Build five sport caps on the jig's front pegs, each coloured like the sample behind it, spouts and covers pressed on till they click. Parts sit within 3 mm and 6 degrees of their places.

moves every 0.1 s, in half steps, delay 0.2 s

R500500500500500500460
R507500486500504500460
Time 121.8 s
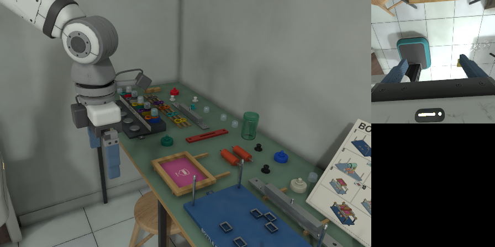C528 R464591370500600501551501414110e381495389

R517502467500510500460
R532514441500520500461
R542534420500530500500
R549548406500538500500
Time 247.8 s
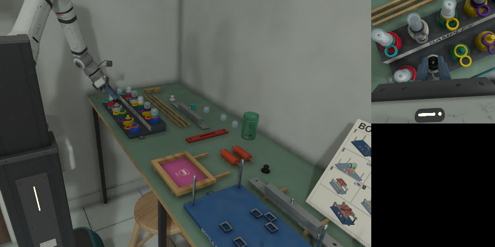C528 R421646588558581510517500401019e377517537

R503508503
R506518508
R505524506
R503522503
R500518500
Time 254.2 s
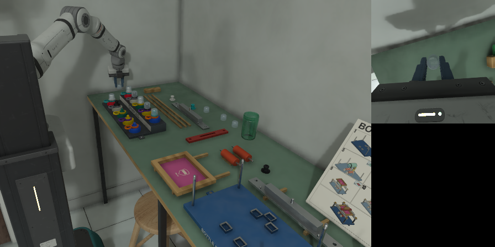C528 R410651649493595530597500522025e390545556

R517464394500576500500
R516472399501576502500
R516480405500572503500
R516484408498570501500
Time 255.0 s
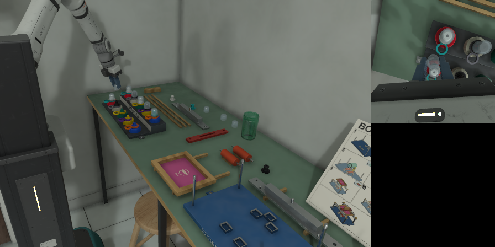C528 R417641608522595522569501428025e384517534

R514514406500556500500
R511520436499538498500
R505516469
R502508490498506501500
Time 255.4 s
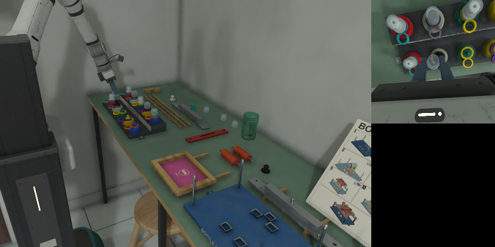C528 R420643589529595512536501407025e384513529

hold
R500500500
R500502500
R501510502
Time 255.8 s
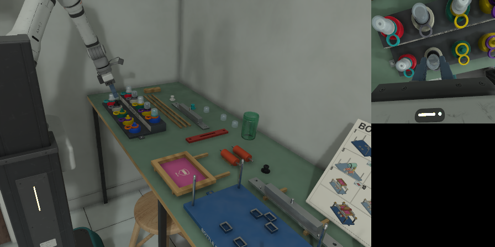C528 R420644588529595510534500406025e384513529

R504522505
R504530505
R501530502
R500526500
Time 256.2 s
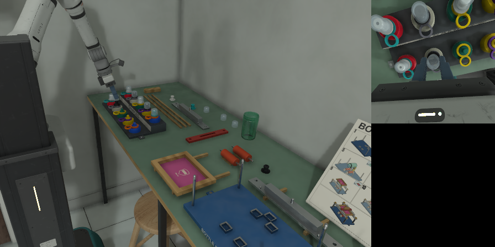C528 R421648588529595510534500406026e386515532

R499524498500500500504
R500524500
R499526498
hold
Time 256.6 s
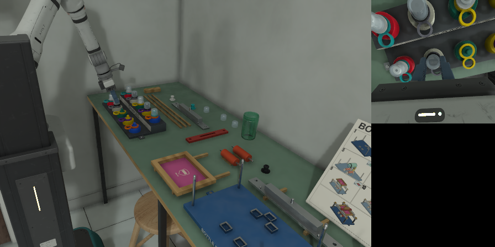C528 R421651588530595511534500406027e386517534

R500526500500500503490
hold
hold
R500518500498500501500
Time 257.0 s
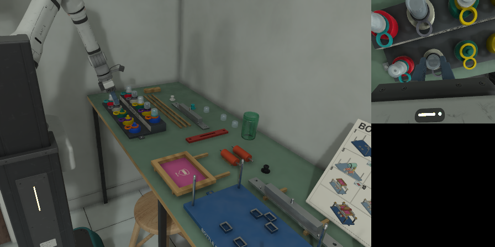C528 R421652588529595511534501406028e386518535

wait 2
R500510500
R500502500498502501500
R500502500498510501500
R500502500500518500500
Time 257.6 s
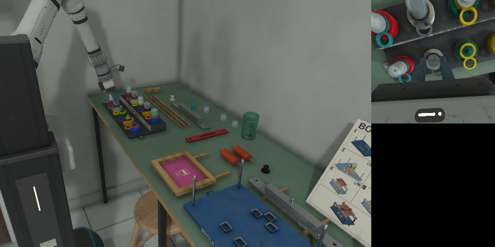C528 R421652588529595511533500406028e386518535

R500502500500516500500
hold
hold
R500500500
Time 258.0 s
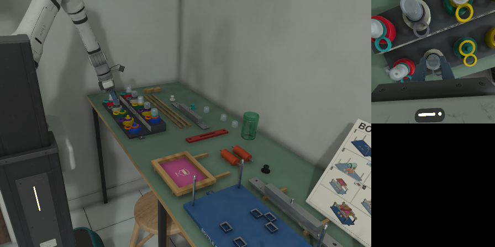C528 R421652588530595508525500403028e386518535

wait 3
R500500500500500500510
R500500500500500500509
hold
hold
R500498500
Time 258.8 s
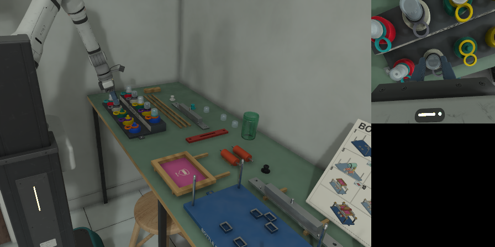C528 R421652588529595508525500403038e386518535

R501478502500498500500
R505452503500494500500
R530432519502484499500
R561426540500476497500
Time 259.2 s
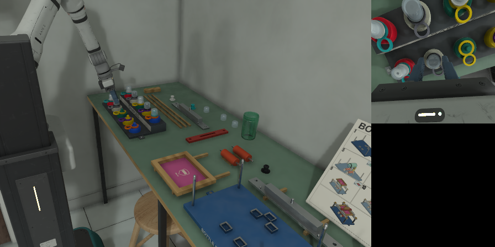C528 R421648589529595508526500404037e386516533

R589440558499468498500
R601458566500462500500
R608478571500456500500
R609488572500454497500
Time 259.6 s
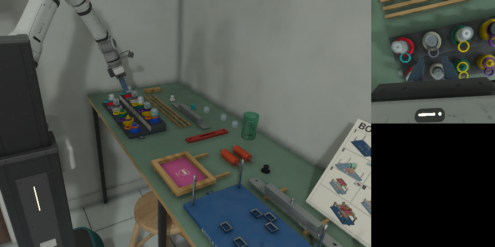C528 R436636598527595514546500411037e391515529

R609500572500454497500
R609506572499454498500
R609518572500454500500
R605528573502454499500
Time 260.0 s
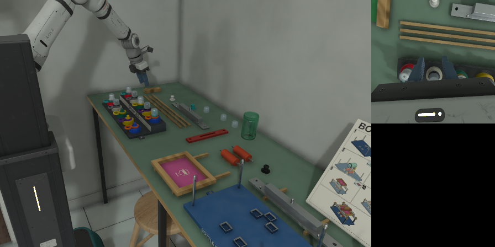C528 R458635613521595522571500430037e404526535

R595538568502458499500
R585544562500462497500
R572556554500468497500
R559566547502472499500
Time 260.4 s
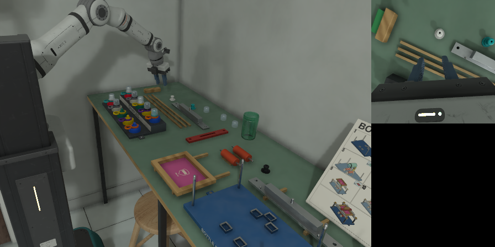C528 R478641626513595527589501454037e418547543

R541568536500478500500
R522560523500484500500
R508538512
R503516503
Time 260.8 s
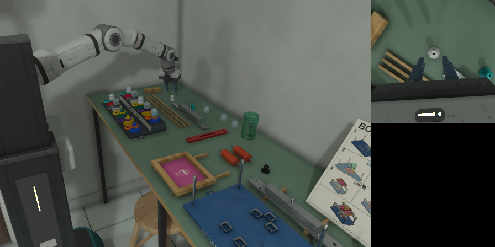C528 R487654634509595529595501469037e426571548

hold
hold
R500510503
R499522508
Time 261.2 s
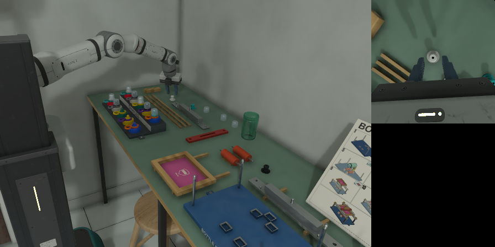C528 R487656634509595530595501470037e426573548

R499532508
R501530507500498500472
R501520504
R501510502
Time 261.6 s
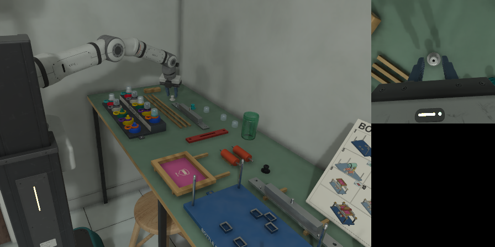C528 R487661635509595529596501470037e426579549

hold
hold
hold
R500500500
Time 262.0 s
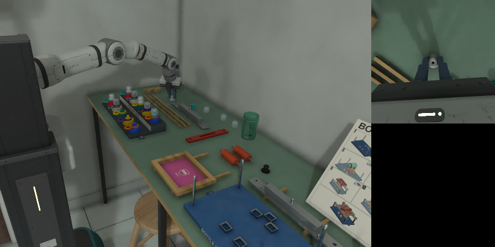C528 R488663636508595530596501471019e426580549

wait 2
R498474494500504500500
R491450487500510500500
R482432473500516500500
R468436459500520500500
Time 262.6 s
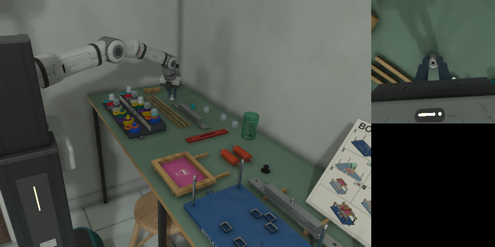C528 R487658635509595530595501468019e426574548

R457440447500526500500
R445442436500532500500
R438448427498538501500
R431452419498542501500
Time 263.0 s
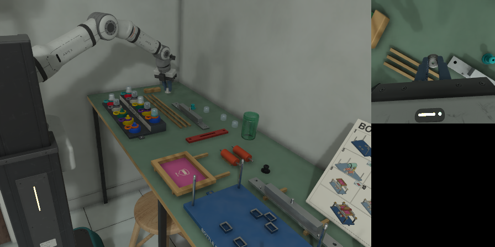C528 R479646625515595528587500451019e419548543

R427458415498546501500
R425462412498548501500
R423468410498550501500
R422474412498550501500
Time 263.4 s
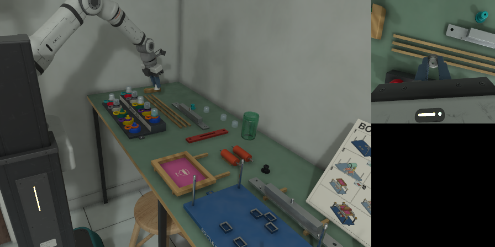C528 R465637609523595522568501427019e408527534

R421482410498550501500
R419490409498550501500
R418500404498550501500
R417514406498548501500
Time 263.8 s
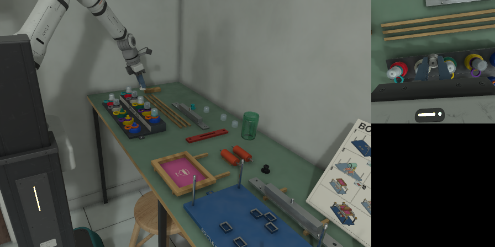C528 R449633591529595513539501408019e396513524

R422538412498544501500
R434558425498540501500
R457564450498530501500
R478558474500520503500
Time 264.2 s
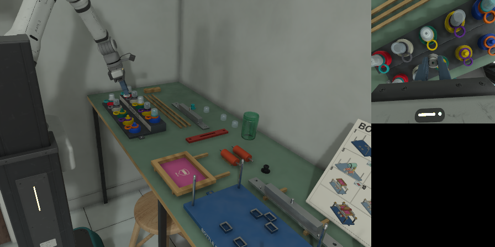C528 R433639573531595503508501400019e389509521

R492536491
hold
hold
hold
